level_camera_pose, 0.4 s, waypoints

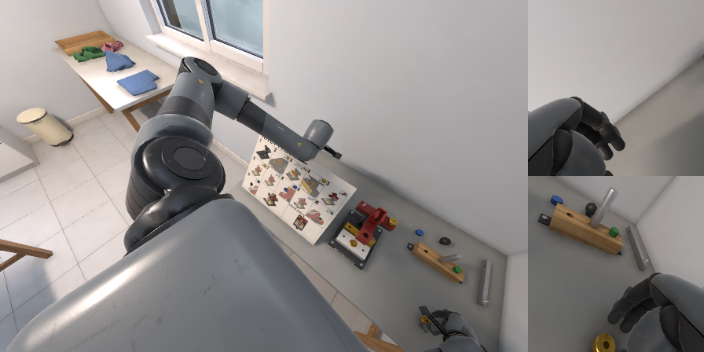R 526 716 -59, 0 100 0, 95 0 31, 43, tips 16 17 124, 26 76 125, 6 77 125, -13 41 67. L 199 558 511, -17 98 9, -50 -1 -86, 35, tips 16 -21 124, 26 -72 125, 6 -73 125, -13 -40 67. Base. Head 50 55. Camera 1534, 0 82 57, 100 0 0
R632679235500600500595500531043t500500500i500500500m500500500r500500500 L550640378483598509450499414035t500500500i500500500m500500500r500500500 B500500500 E500500

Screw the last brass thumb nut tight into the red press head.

R632683235500600500595500531043t500501500i500498500m500498500 L550640378483598509450499414034
